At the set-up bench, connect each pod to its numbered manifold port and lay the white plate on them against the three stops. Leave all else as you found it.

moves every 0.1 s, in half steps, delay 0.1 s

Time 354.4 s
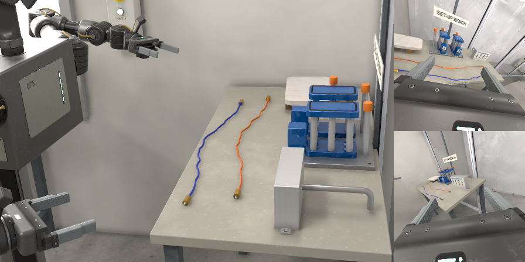C524 R441636475582507557557504418110e336653474 L472628716582516445446486417110e353606767

hold
B503500505
B512500519
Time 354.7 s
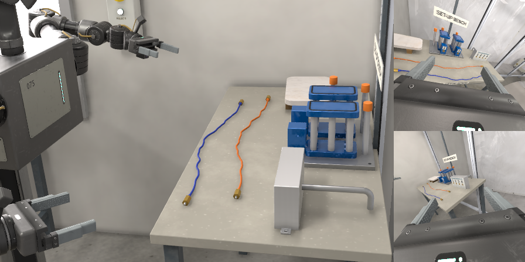C524 R441636475582507557557504418110e336653474 L472628716582516445446486417110e353606767

R503500500 L501500502 B524501538
R510504500 B534502554
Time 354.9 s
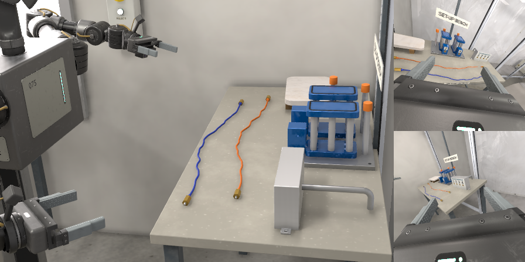C524 R448636477580507559559503420110e340653473 L471628719584516447449486415110e352606766

R511504502 B540502563
R507500503 L504502502 B542502563
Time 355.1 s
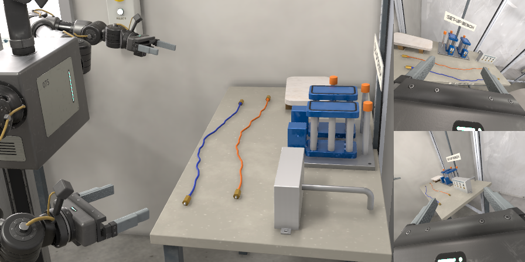C524 R469636483575507566566504425110e359653470 L471628726588516455457486411110e348606763

L497500502 B540502560
B533502553
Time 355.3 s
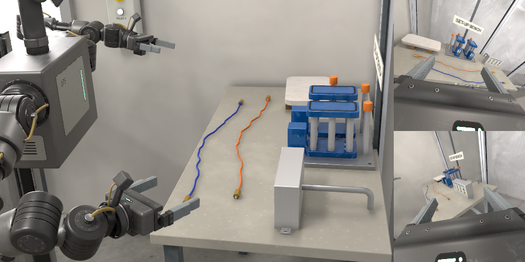C524 R491636492568507573573504431110e382653468 L470628733591516463465486407110e344606759

B523501536
R494498499 L497498500 B511500516
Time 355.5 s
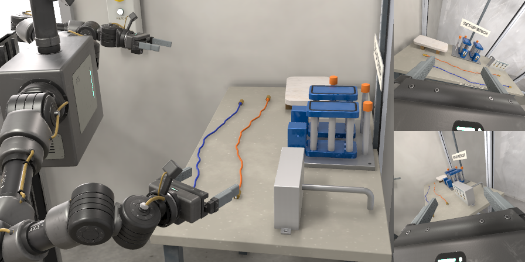C524 R507637500563507578578504437110e402653468 L468628739594516470472486405110e340606755

R489498495 L496498498
hold
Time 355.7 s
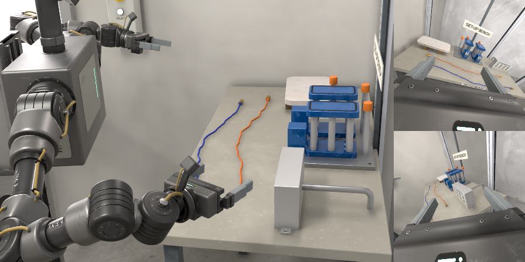C524 R511636502561507579579504438110e410653469 L468628741594516471473486405110e339606753

hold
hold
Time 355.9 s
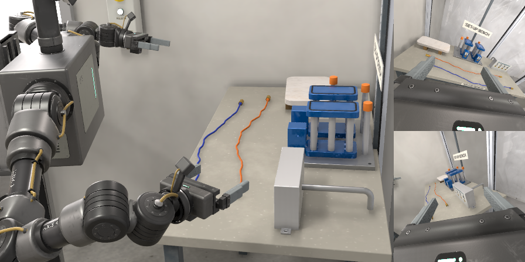C524 R509636501562507578578503438110e409653469 L467628740594516471473486405110e339606754

hold
hold
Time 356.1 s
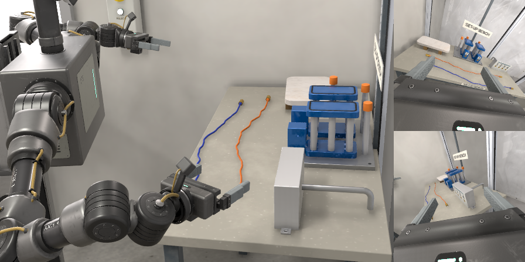C524 R509636501562507578578504438110e409653469 L468628740594516471473486405110e339606754

hold
R507506507499502508460 L506504501493500500460
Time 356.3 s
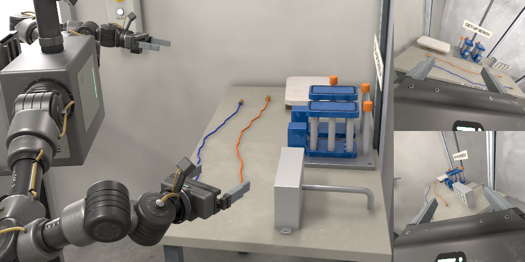C524 R509636501562507578578504438110e409653469 L468628740594516471473486405110e339606754

R520514515498506521460 L514512502487498502460
R535526529494512541460 L530524504472496502460
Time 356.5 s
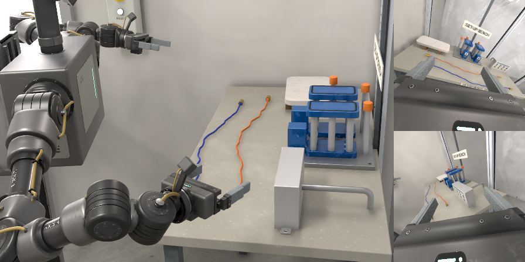C524 R510637502562509578578506437110e409653469 L468629740594515471473484405110e340607754

R546534541493518556460 L541534506460494506460
R547540543492524562460 L553546502454494511460
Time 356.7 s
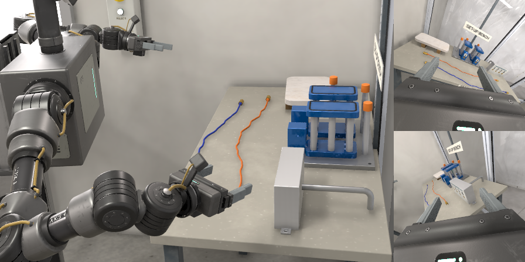C524 R514640505563520575573517434084e411650468 L471631740595514471475473407085e342609757

R544542538494528561460 L560554499452496515460
R538544529498534560473 L566562493453498521473
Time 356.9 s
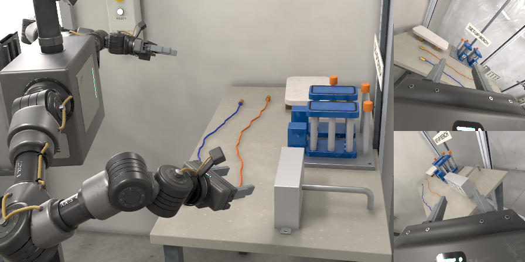C524 R519644509563535569562530428055e415644466 L477636741595513470478458412056e347612761

R530546525501540563500 L571568486457500526500
R525548529506546564500e572484515 L573576482461502532500
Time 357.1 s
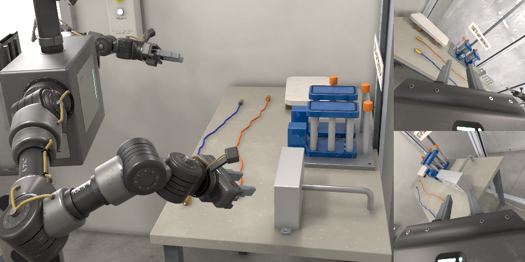C524 R522648512562548562546541421036e421640466 L484642740594515468482443420036e355614767

R520546535508550560500e566474514 L575580481466502539500
R513542547512552558500e566474517 L572580481471502542500
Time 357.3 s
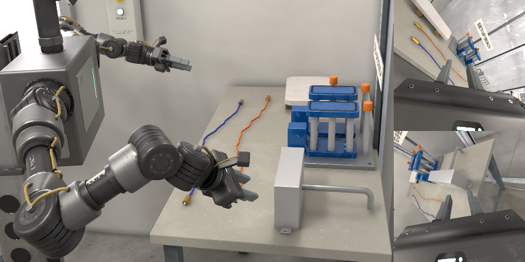C524 R525653515560560554523551417036e428638467 L491650738591521465488431428036e366615773

R507538559514554558500e576474525 L569582480478500545500
R505534577518554556500e587472534 L567584484483498549500
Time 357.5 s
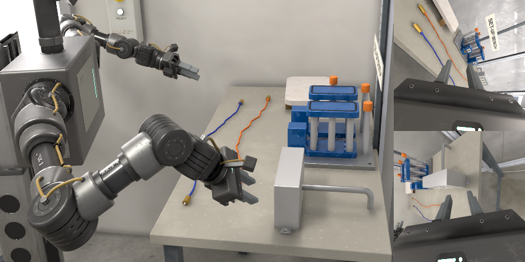C524 R526657520556569546497557418036e434635469 L498658736587531462499424435036e377616777

R502530596518554556500e597468544 L568588489489496554500
R495526614515552556500e604454554 L565586498496492557500
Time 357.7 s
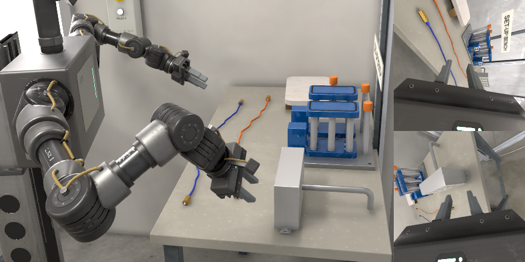C524 R527661528550576541471559425036e442633472 L505666734581543460513421440036e389617780

R485520624511552554500e605438563 L559582507503488559500
R471516626504552554500e605412573 L553572519510482559500
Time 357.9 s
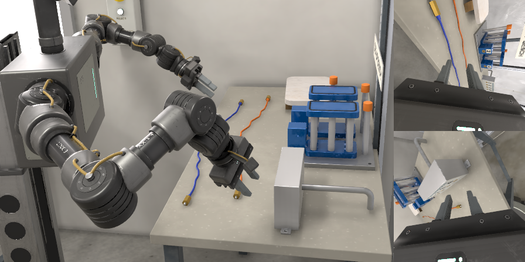C524 R526663540542583537448555435036e453629476 L512675734572558462529425441036e401618782

R459514622496552554500 L548560527517478559500
R445516612485554552500 L545544536524472554500
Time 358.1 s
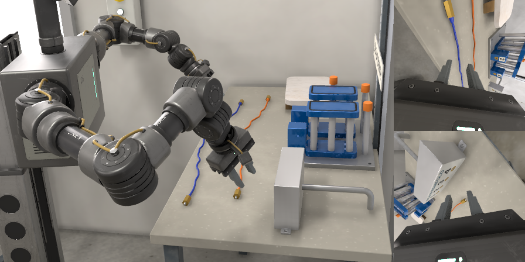C524 R524665552533589532429545447036e463621483 L517682736561573468547435441036e414620781

R433518599476556549500e588370629 L541528544529468551500
R426518579466558541500e574374639 L538512547533464543500
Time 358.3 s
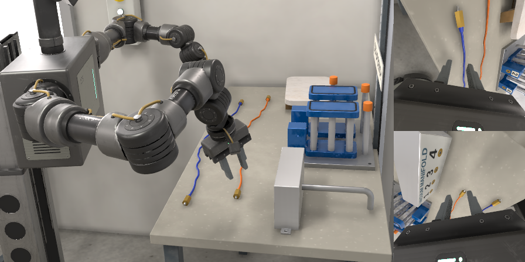C524 R518667563521595521413529459036e474611493 L521686739549585480563450441036e428620779

R421518561458560534500e561390655 L535496546537462538500
R417522546452558526500e548412665 L534482542542460532500e630452435
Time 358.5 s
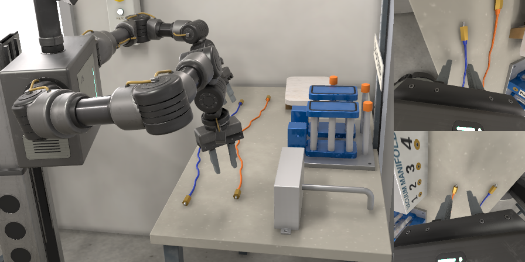C524 R511668571511599506404512475036e481598507 L525687744538592495576466445036e442618775

R417524534448556520500e535428671 L534468537544460528500e624428419
R415532526446554514500e524446676 L531462527544460520500e615414409
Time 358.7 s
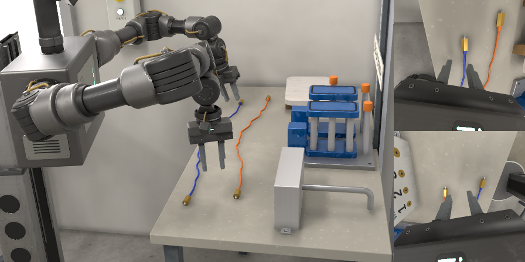C524 R503670576502599489400501493036e487588523 L529686748528595512586481453036e454615768

R415544518446548506500e514468679 L527468518542464514500e601418404
R432548514458536503500e505488646 L520482511533472509500e576440417
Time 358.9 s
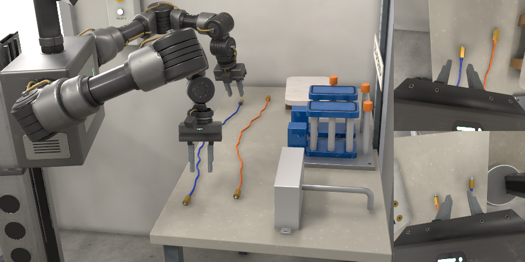C524 R495674578494595470401498512036e490582540 L532682750519594529593493463036e465607760

R455542510474520501500e499500599 L511498505522482504500e552468441
R479530505490510500500e499502550 L504508502513490501500e526490467
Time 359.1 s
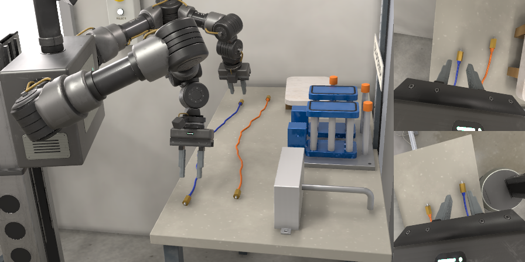C524 R488679579490590458403500523036e490581556 L534680751514591540596499471036e473600751

hold
R497504500500500500500
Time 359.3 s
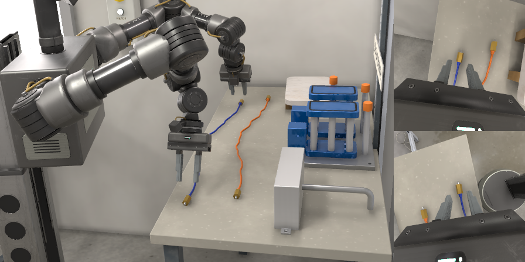C524 R487681580489589456403501526036e490581562 L534681751512589544596500473036e476599747

hold
R498500501
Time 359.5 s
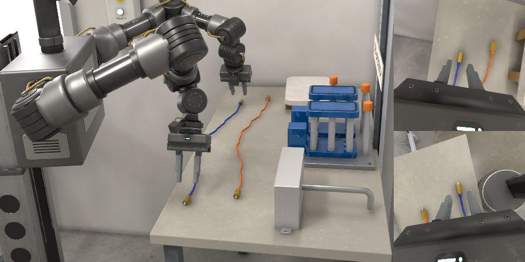C524 R487682580489589456403500525036e490581563 L534681751512589544596500473036e477599747

R500502500 L501504502
R497514492e500500500 L503516508e503502498
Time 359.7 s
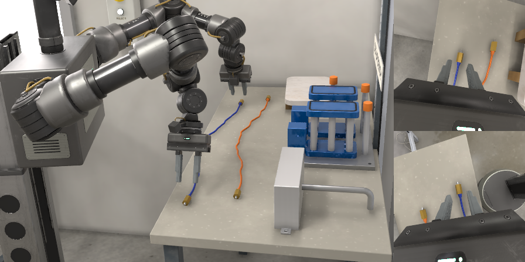C524 R487682580489589456403500525036e490581563 L534681751512589544596500473036e477599747

R497530485e501502504 L503530515e505504494
R497542478500502500500e507516500 L505542521
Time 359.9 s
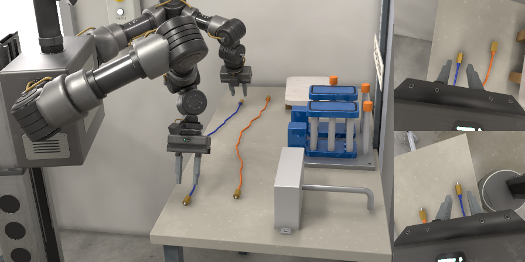C524 R486683579489589456403500525036e490581563 L534683752512589544596500473036e477599746

R495546476e513530491 L506546523
R495540479e514532488 L507540520
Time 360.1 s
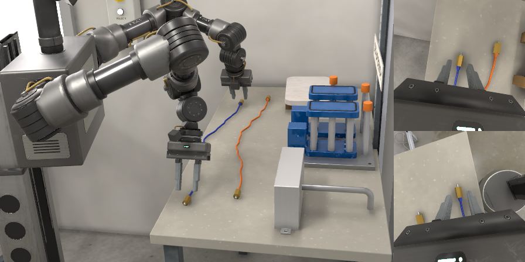C524 R486688577488589456403500526036e491582564 L535688754512589544596500473036e477600746

R497528485e507520493 L504526512500500500500
R498512494 L502512506
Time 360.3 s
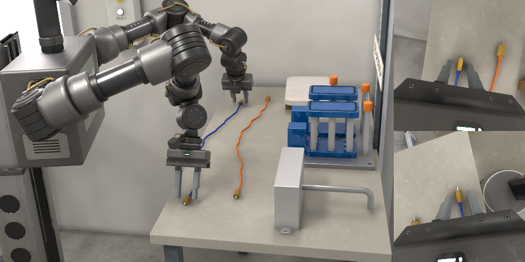C524 R486692575488589456403500526036e492586562 L536692756512589544596500473036e478602746

hold
hold
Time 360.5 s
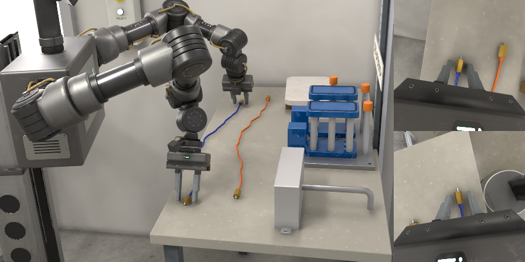C524 R485693574488589456403500526036e493587562 L536693756512589544596500474036e478604746

R500500500500500500464 L499498498500500500464
hold
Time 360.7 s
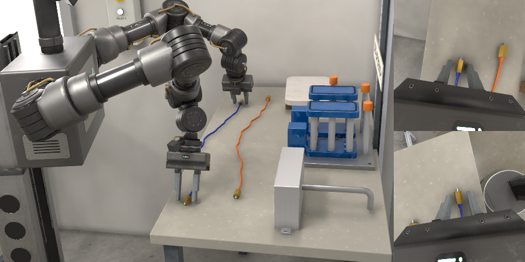C524 R485693574488589456403500526036e493587562 L536693757512589544596500473036e478604746

hold
hold
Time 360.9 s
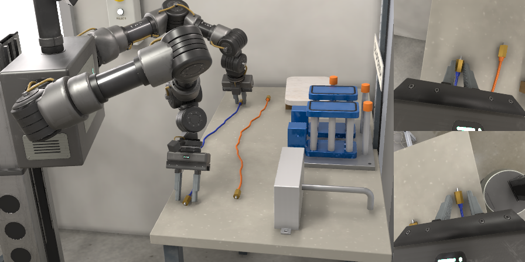C524 R485693574488589456403500526036e493587562 L536693756512589544596500473018e478604746

hold
L500500500
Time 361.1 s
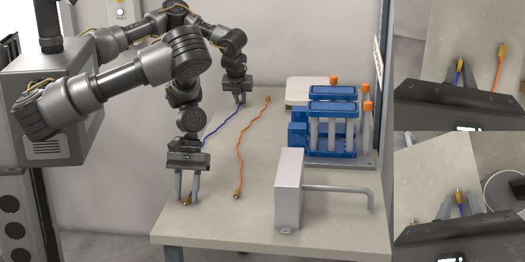C524 R485693574488589456403500526036e493587562 L536693756512589544596500473017e478604746

hold
hold
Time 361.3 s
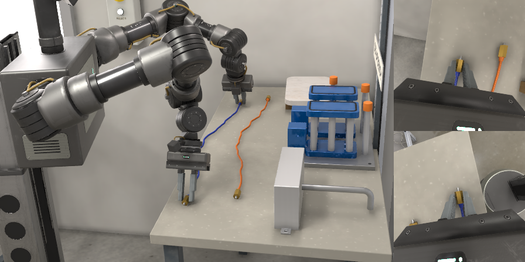C524 R485693574488589456403500526017e493587562 L536693756512589544596500474017e478604746

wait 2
R508496497502496499500 L511492492498508501500
R521490495503490500500 L526484482498516501500
